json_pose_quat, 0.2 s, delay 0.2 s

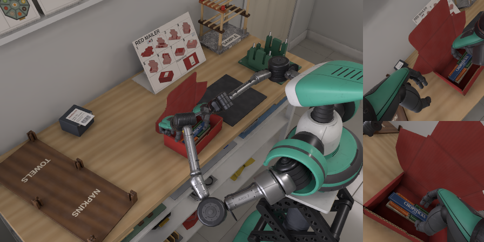R 520 -2 102, 1 0 -100, 100 -6 1, 41, tips 15 19 124, 23 74 125, 7 74 125, -10 40 66, -22 39 57. L 528 193 201, 1 -1 -100, -92 40 -1, 28, tips 15 -25 124, 24 -69 125, 7 -68 125, -10 -40 66, -21 -39 60. Base. Camera -58 1030 1330, 38 -59 -71, -84 -55 0
{"right": {"position": [0.520, -0.002, 0.102], "rotation": [0.003, 0.730, 0.684, 0.004], "gripper": 0.041, "thumb": [0.015, 0.019, 0.124], "index": [0.023, 0.074, 0.125], "middle": [0.007, 0.074, 0.125], "ring": [-0.010, 0.040, 0.066], "little": [-0.022, 0.039, 0.057]}, "left": {"position": [0.528, 0.193, 0.201], "rotation": [0.001, -0.546, 0.838, -0.004], "gripper": 0.028, "thumb": [0.015, -0.025, 0.124], "index": [0.024, -0.069, 0.125], "middle": [0.007, -0.068, 0.125], "ring": [-0.010, -0.040, 0.066], "little": [-0.021, -0.039, 0.060]}, "base": [0.000, 0.000, 0.000]}

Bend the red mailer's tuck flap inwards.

{"right": {"position": [0.516, -0.002, 0.110], "rotation": [0.002, 0.730, 0.684, 0.001], "thumb": [0.015, 0.019, 0.125], "index": [0.023, 0.075, 0.126], "middle": [0.007, 0.075, 0.125], "ring": [-0.010, 0.041, 0.065], "little": [-0.021, 0.039, 0.059]}, "left": {"position": [0.529, 0.193, 0.201], "ring": [-0.010, -0.041, 0.066]}}
